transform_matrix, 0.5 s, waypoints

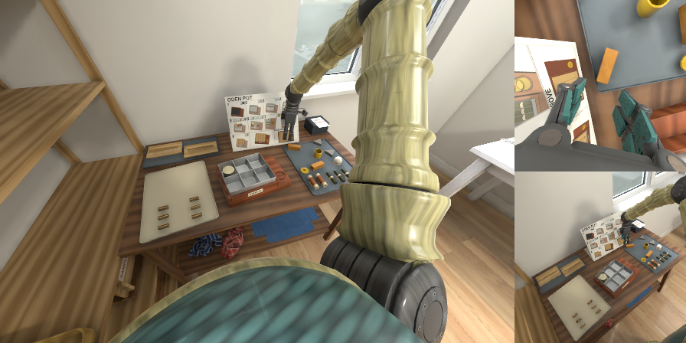R 722 -639 103, 0 0 -100, -72 70 0, 57. Head -33 46. Camera 118 -45 652, 59 -38 -72, -54 -84 0
matrix: -0.699 -0.715 0.003 0.722 -0.715 0.699 -0.002 -0.639 -0.001 -0.003 -1.000 0.103; gripper: 0.057
head: -0.570 0.798

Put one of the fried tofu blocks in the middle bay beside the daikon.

matrix: -0.699 -0.715 0.003 0.722 -0.715 0.699 -0.002 -0.638 -0.001 -0.003 -1.000 0.043; gripper: 0.037
head: -0.568 0.798
